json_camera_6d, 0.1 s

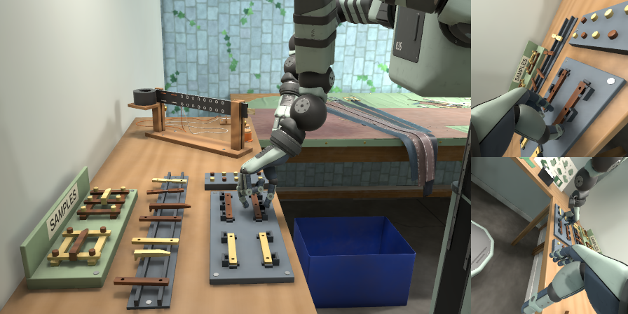R 142 -45 1113, 1 94 34, -38 32 -87, 81, tips 13 -10 103, 18 89 104, 3 90 105, -11 90 102. L 43 90 832, 0 99 12, 100 -1 7, 16, tips 12 -20 104, 13 -61 105, 6 -37 61, -9 -34 54. Base. Camera 399, 1 -94 -34
{"right": {"position": [0.142, -0.045, 1.113], "rotation": [0.924, 0.125, -0.363, -0.383, 0.315, -0.868], "gripper": 0.081, "thumb": [0.013, -0.010, 0.103], "index": [0.018, 0.089, 0.104], "middle": [0.003, 0.090, 0.105], "ring": [-0.011, 0.090, 0.102]}, "left": {"position": [0.043, 0.090, 0.832], "rotation": [-0.074, -0.121, 0.990, 0.997, -0.013, 0.073], "gripper": 0.016, "thumb": [0.012, -0.020, 0.104], "index": [0.013, -0.061, 0.105], "middle": [0.006, -0.037, 0.061], "ring": [-0.009, -0.034, 0.054]}, "base": [0.000, 0.000, 0.000]}

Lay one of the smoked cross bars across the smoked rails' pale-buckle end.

{"right": {"position": [0.142, -0.045, 1.113], "rotation": [0.924, 0.125, -0.363, -0.384, 0.315, -0.868], "gripper": 0.081, "thumb": [0.013, -0.010, 0.103], "index": [0.018, 0.089, 0.104], "middle": [0.003, 0.090, 0.105], "ring": [-0.011, 0.090, 0.102]}, "left": {"position": [0.039, 0.079, 0.827], "rotation": [-0.040, -0.120, 0.992, 0.999, -0.002, 0.040], "gripper": 0.015, "thumb": [0.013, -0.020, 0.104], "index": [0.013, -0.058, 0.105], "middle": [0.006, -0.037, 0.062], "ring": [-0.009, -0.034, 0.054]}, "base": [0.000, 0.000, 0.000]}
